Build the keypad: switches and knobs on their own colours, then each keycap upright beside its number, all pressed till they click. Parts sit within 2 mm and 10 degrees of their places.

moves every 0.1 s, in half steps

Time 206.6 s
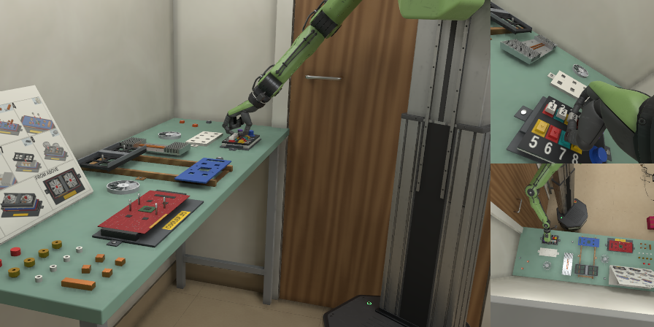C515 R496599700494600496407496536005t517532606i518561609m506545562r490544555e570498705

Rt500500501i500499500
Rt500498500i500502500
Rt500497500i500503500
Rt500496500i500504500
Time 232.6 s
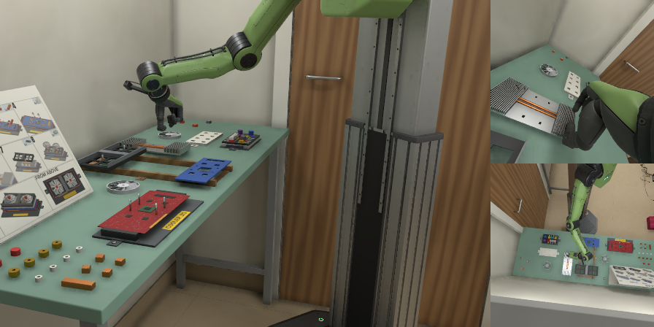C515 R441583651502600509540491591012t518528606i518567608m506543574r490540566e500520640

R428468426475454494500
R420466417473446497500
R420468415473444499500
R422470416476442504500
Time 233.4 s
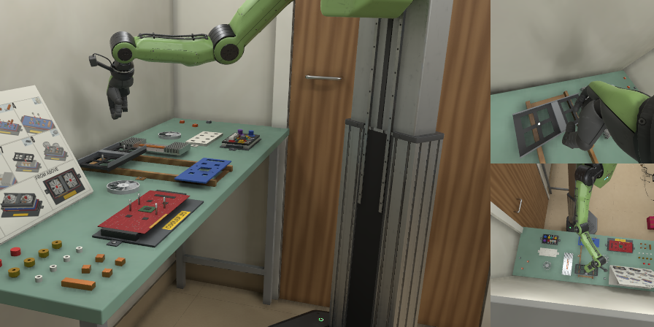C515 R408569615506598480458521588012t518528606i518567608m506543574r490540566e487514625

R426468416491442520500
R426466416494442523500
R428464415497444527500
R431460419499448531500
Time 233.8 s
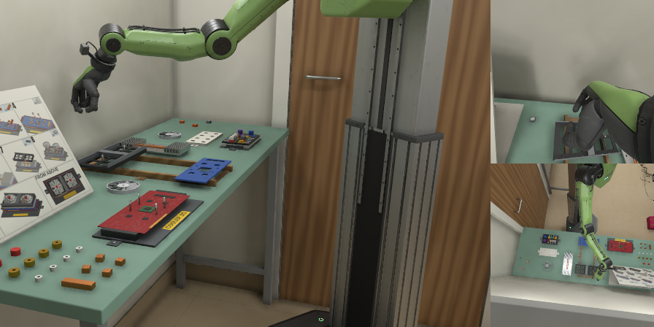C515 R391561597500597477422514560012t518528606i518567608m506543574r490540566e482510616

R436458424501452530500
R451458442502464524500
R469464463503478516500
R487480484502490510500
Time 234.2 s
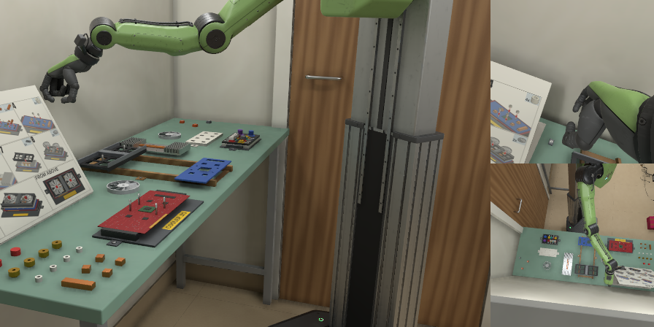C515 R380552584489597477407498536012t518528606i518567608m506543574r490540566e479506610

R497492494
R500500500
hold
hold
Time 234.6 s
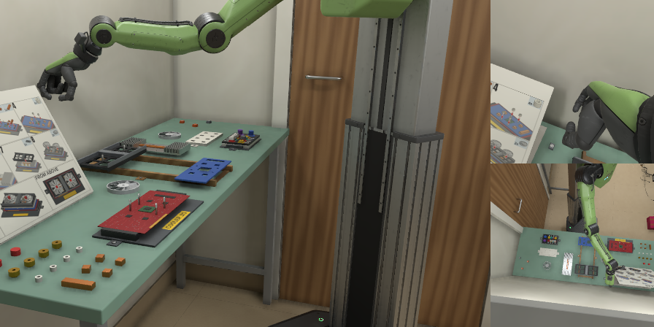C515 R379551583488597477406497535012t518528606i518567608m506543574r490540566e479506610

R500506500
R502516500e500516500
R502526500e500530500
R500538500e500538500
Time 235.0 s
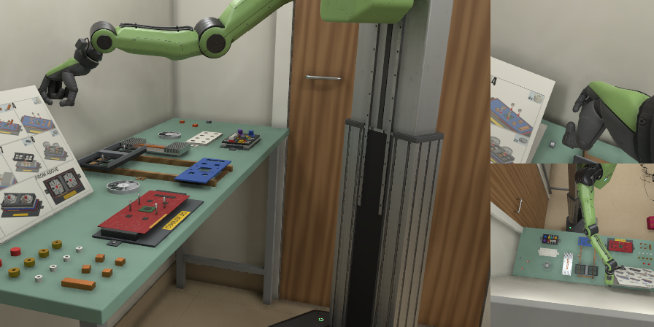C515 R379555584488597477406497535012t518528606i518567608m506543574r490540566e479509610

R498544500e500540498
R500552500e500542498
R502548498e500542498
R502544498e500540498
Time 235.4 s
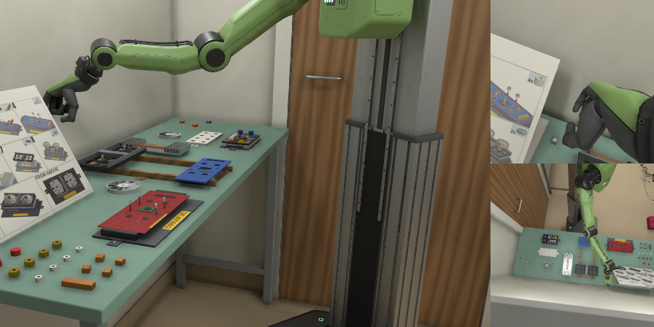C515 R379567583488596477406497535012t518528606i518567608m506543574r490540566e479518610

R500538500e500540500
R500538500e500540500
R500540500e500540500
R500542500e500540498
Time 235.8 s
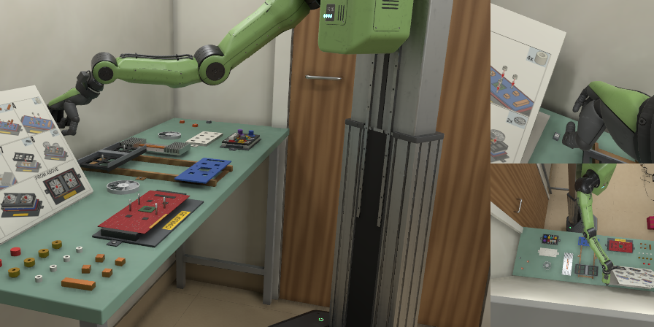C515 R379575584488596477406497535012t518528606i518567608m506543574r490540566e479527610

R500540498e500540500
R500538498e500540500
R500540500e500542500
R500544500e500542500
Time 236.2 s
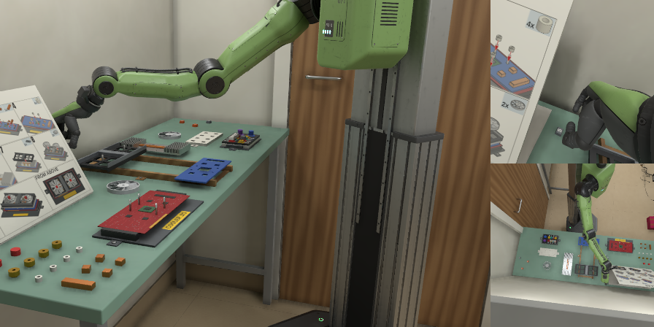C515 R379585584488596477406497535012t518528606i518567608m506543574r490540566e479537610

R500546500e500542500
R500544498e500542500
R502542498e500544500
R502542500e500544500
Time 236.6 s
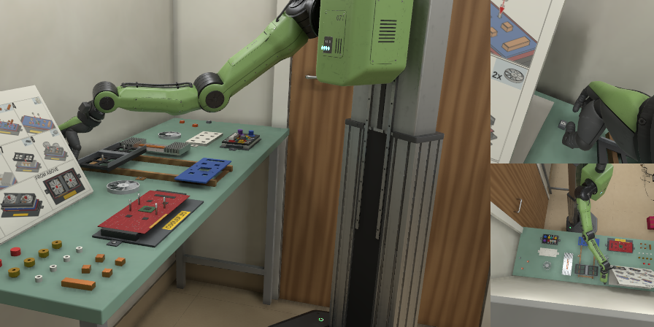C515 R379595583488596477406497535012t518528606i518567608m506543574r490540566e479546610

R500540500e500542500
R500534500e498542500
R500524500e500536502
R500514500e500520500
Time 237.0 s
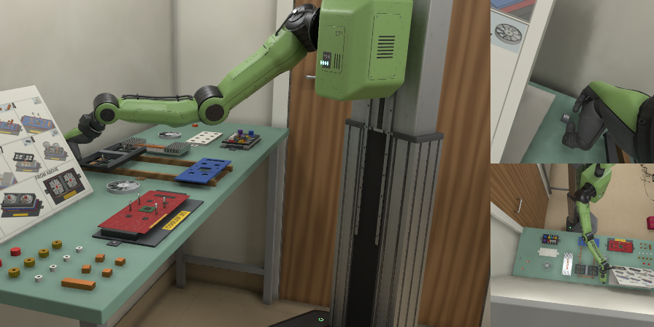C515 R379601584488597477406497535012t518528606i518567608m506543574r490540566e479555610

hold
hold
hold
hold
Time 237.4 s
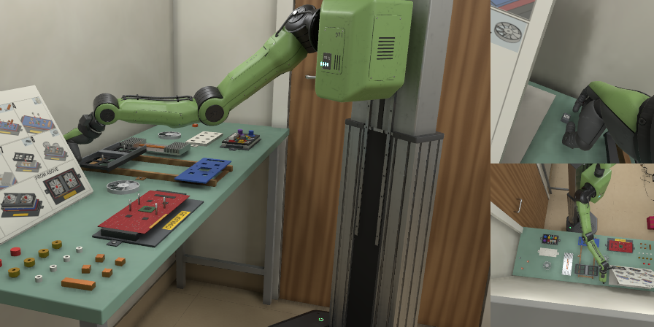C515 R379601583488597477406497535012t518528606i518567608m506543574r490540566e479556610

R493506495498500500500
R486512490496502501500
R488520492496502499500
R495526495496500501500
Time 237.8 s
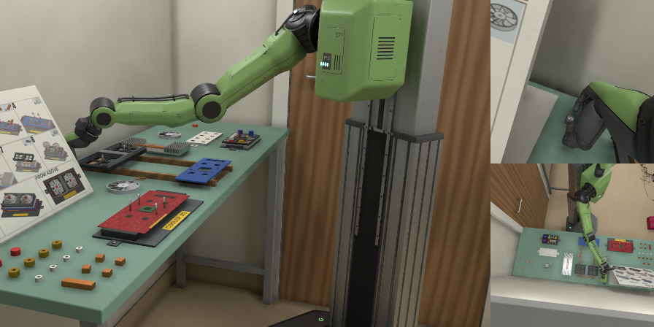C515 R377605582488596474407498536012t518528606i518567608m506543574r490540566e477553608

R500518498
hold
R500500500500500500500
Rt500504500i500495500
Rt500505500
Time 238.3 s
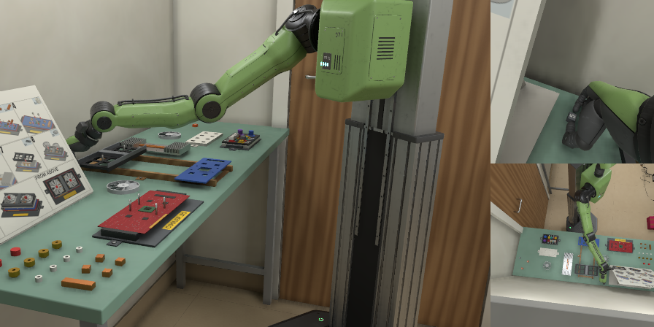C515 R377606582488596474407498536011t518528606i518566608m506543574r490540566e477553608

Ri501495500
Ri501494500
Rt500501500
Rt500498499i500499498
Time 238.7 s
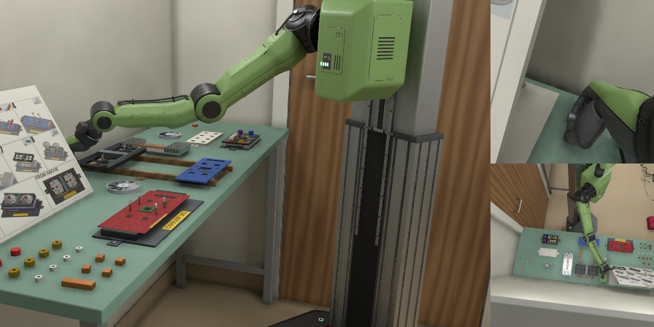C515 R377606582487596474407498536005t518532607i518560609m506543574r490540566e477553608

Rt500501498i500497497m500500499r500500499
Rt501505497i501496497m500500497r500500497
hold
Rt500506498i501494498m500500497r500500497
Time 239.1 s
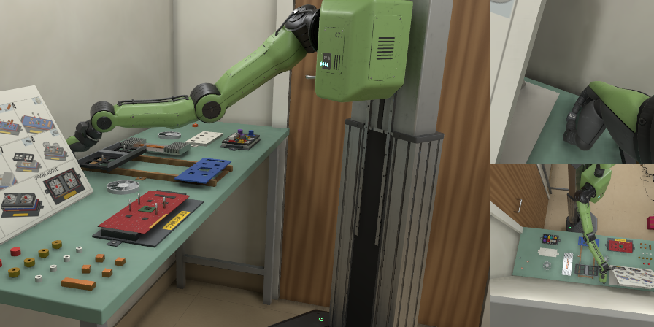C515 R377606582488596474407498536005t519532606i518561608m507543572r490540563e477553608

Ri501493497m500500497r500500497
R500494500m500500497
R500486500m500500497r500500497
R498468500502500500500
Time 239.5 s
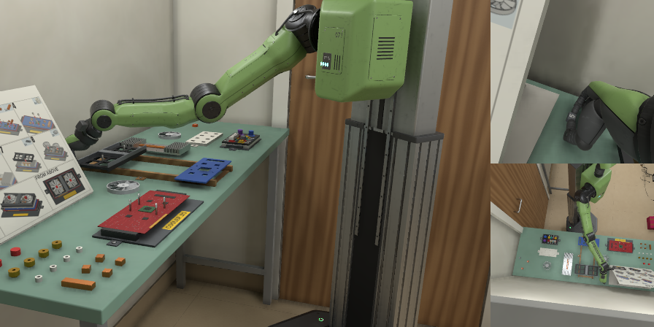C515 R377605582487596474407497536005t518532607i518560608m507543568r490540560e477554608

R498450500m500500497r500501497
R498436498504502497500
R500434498m500500497r500501498
R502442500
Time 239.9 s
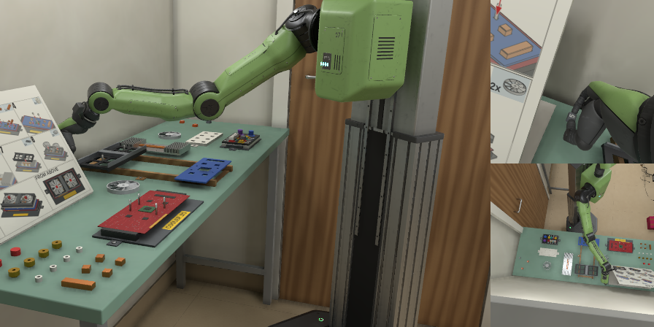C515 R376592582488596476407498537005t518532607i518560608m507543565r490542557e475552608

R504456501502500500500
R502476502m500502499r500501499
R500492500
hold
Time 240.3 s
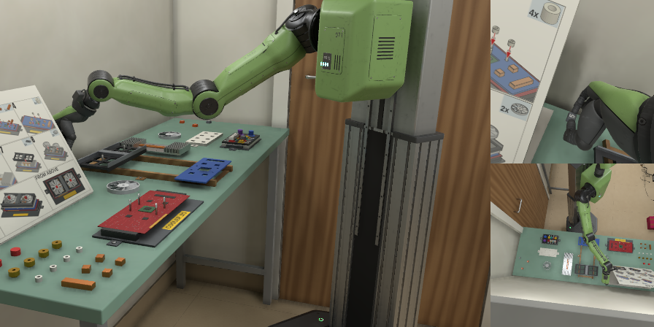C515 R377586582488597477407498537006t518532607i518560608m507545563r490543556e475551609

hold
R505504526501510494500
R510508555500520490500
R508508592500532488500
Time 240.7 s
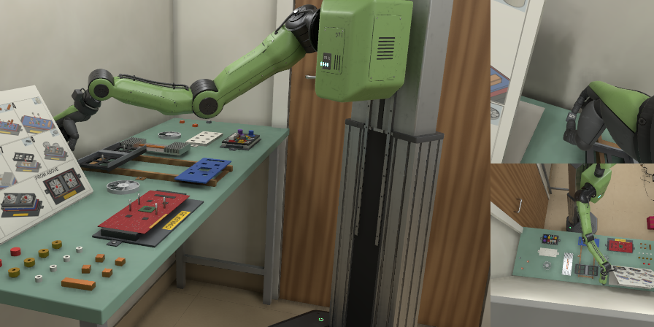C515 R378587590491597478411502546006t518532607i518560608m507545563r490543556e475551611

R505504619500544488500
R501494630499548492500
R501488628499546496500
R501486609500540498500
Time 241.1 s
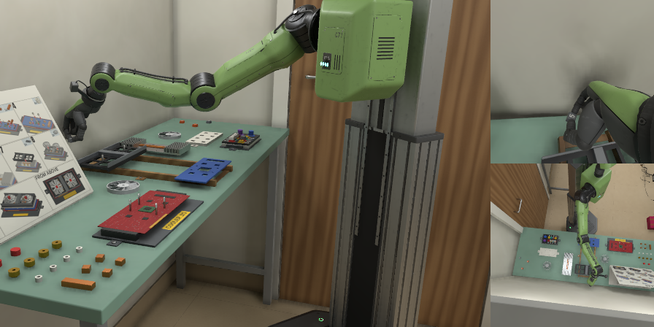C515 R378586615489597480430507571006t518532607i518560608m507545563r490543556e473548623

R502490581500530500500
R504494544
R503498516502504500500
hold
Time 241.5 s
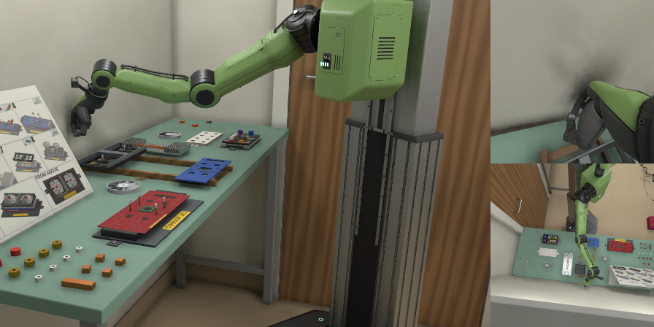C515 R379585626487597482441507580006t518532607i518560608m507545563r490543556e473546628

hold
B500500501
B500500511
B500500528
R501500494 B500500542
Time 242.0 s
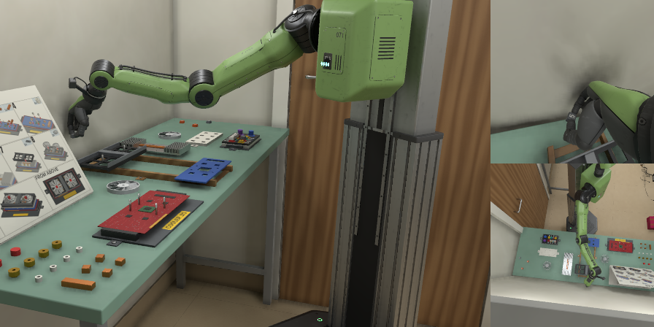C515 R377585619487597481438507578006t518532607i518560608m507545563r490543556e471546624

R501500492 B500500544
B500500534
B499500515
R501500506 B494500502
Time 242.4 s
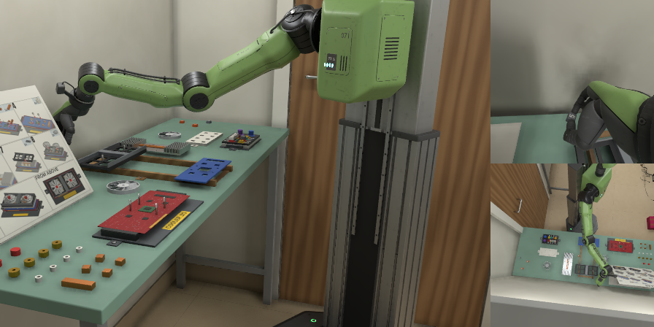C515 R375585597490598480430507571006t518532607i518560608m507545563r490543556e469547612

B485500497
B473500498
B462500499
B453500499
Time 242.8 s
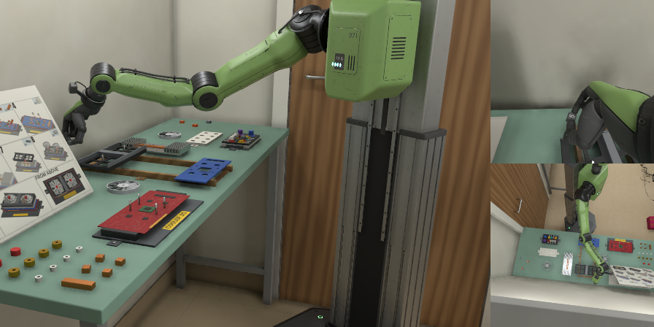C515 R383585605490598481430507571006t518532607i518560608m507545563r490543556e477547620

B446500499
B441500499
B437500500
B434500500
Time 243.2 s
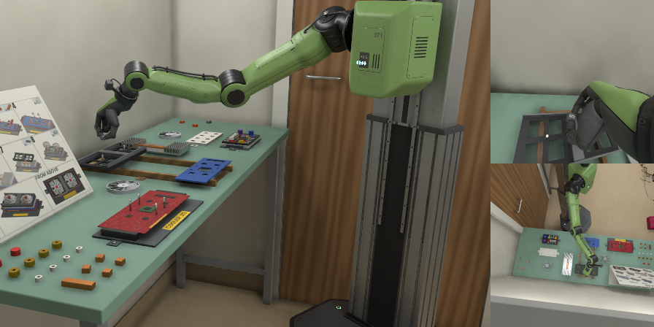C515 R400585620489598481431507572006t518532607i518560608m507545563r490543556e497547637

B435500499
B437500499
B442500500
B448500500
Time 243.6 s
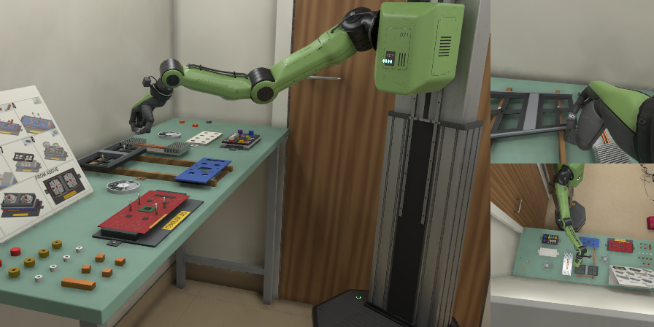C515 R425585640489597480431507572006t518532607i518560608m507545563r490543556e518547655

B456500500
B465500500
B475500500
B486500500
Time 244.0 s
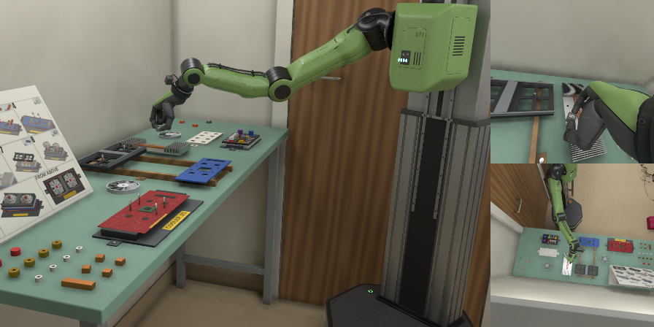C515 R437585651489597480431507572006t518532607i518560608m507545563r490543556e530547665

R498502498 B496500496
B501500486
B501500475
R501500504t500506496i501494497 B500500474
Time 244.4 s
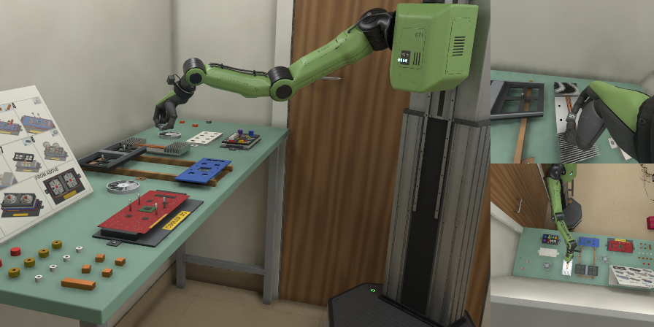C515 R438585659489598481434507574006t518532607i518560608m507545563r490543556e532547670

B500500485
R500498498
hold
hold
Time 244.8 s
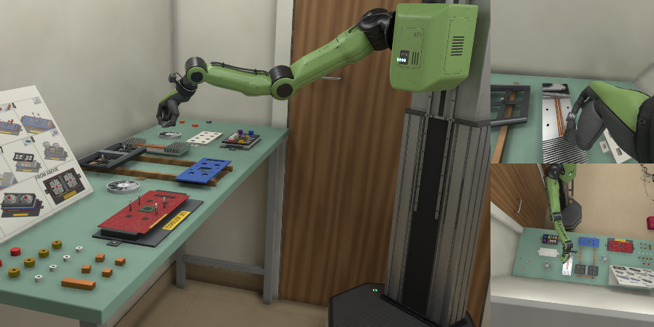C515 R438585665488598481436507576005t518532606i518561608m507545563r490543556e533546673

R502500502
hold
hold
hold
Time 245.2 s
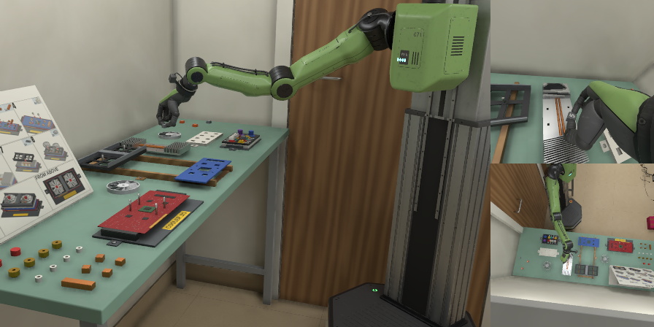C515 R439585665488597481435507576005t518532606i518561608m507545563r490543556e533547673

R508496513500510498500
R520494531498524498500
R534496551498538498500
R542500566498550498500
